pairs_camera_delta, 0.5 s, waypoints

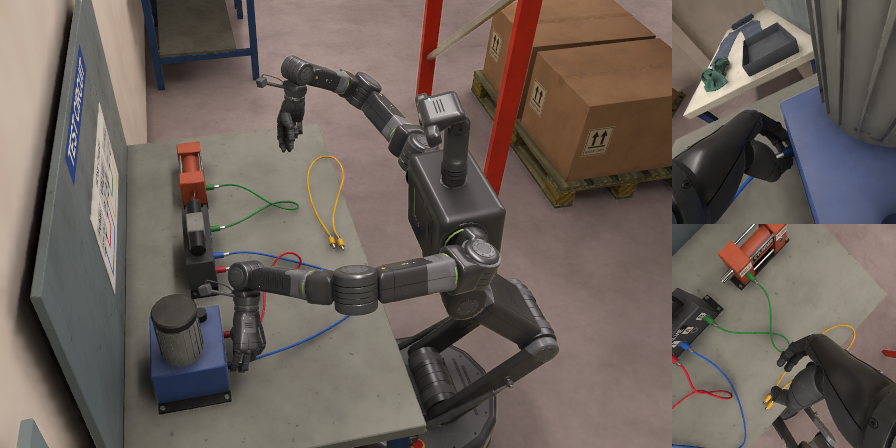R -139 -228 1959, 10 100 -1, -35 5 94, 31, tips 15 24 124, 24 70 126, 6 70 125, -10 40 66, -21 39 59. L -245 339 1645, -24 77 60, -29 -64 71, 9, tips 13 -35 123, 26 -60 126, 6 -59 125, -10 -43 56, -22 -42 51. Base. Camera 2264, 1 -74 -67

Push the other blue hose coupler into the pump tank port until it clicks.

R: position x=-3 y=+0 z=+1 rotation rx=+0.0 ry=+0.1 rz=-0.1 thumb thumb_x=+0 thumb_y=-1 thumb_z=+0 index index_x=+0 index_y=+0 index_z=+0 middle middle_x=-1 middle_y=+0 middle_z=+0 ring ring_x=+0 ring_y=+0 ring_z=+0 little little_x=+0 little_y=+0 little_z=+0 | L: position x=+3 y=+1 z=+0 rotation rx=+0.1 ry=-0.3 rz=+2.0 grip=-9 thumb thumb_x=+8 thumb_y=-41 thumb_z=-23 index index_x=-7 index_y=+26 index_z=-12 middle middle_x=-1 middle_y=+19 middle_z=-11 ring ring_x=+0 ring_y=+0 ring_z=+0 little little_x=+0 little_y=+0 little_z=+0 | base forward=+1 left=+0 turn_left=-0.1
